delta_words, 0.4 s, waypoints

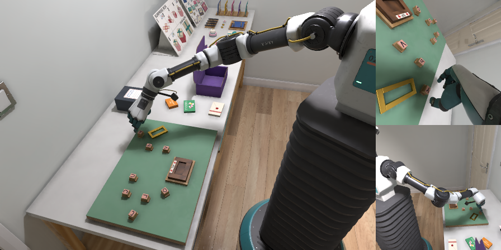R -243 759 816, -33 93 13, -36 0 -93, 28, tips 15 17 124, 15 77 125, 6 44 74, -10 40 66, -21 39 60. Base. Camera 847, -3 68 73, 100 4 0

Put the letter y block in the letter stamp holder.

R left 2 down 32 near 2 close 12t500509500i500493500m500500499r500499500l501500500 B500500500
